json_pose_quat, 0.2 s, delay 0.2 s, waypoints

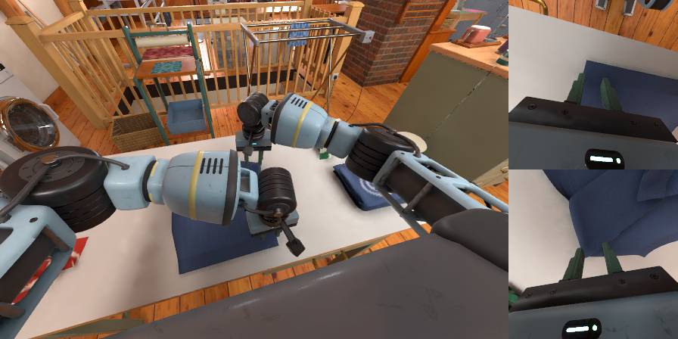R 602 -129 844, 0 1 -100, 21 98 0, 35. L 346 -107 829, -1 -2 -100, 1 100 -2, 30. Base. Head -15 50. Camera 185 -20 1314, 62 -17 -77, -26 -97 0
{"right": {"position": [0.602, -0.129, 0.844], "rotation": [0.001, -0.106, -0.994, -0.003], "gripper": 0.035}, "left": {"position": [0.346, -0.107, 0.829], "rotation": [0.004, -0.007, -1.000, 0.008], "gripper": 0.030}, "base": [0.000, 0.000, 0.000], "head": [-0.261, 0.873]}

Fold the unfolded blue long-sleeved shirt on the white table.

{"right": {"position": [0.601, -0.130, 0.837]}, "left": {"position": [0.344, -0.106, 0.824], "rotation": [0.006, -0.008, -1.000, 0.009]}}
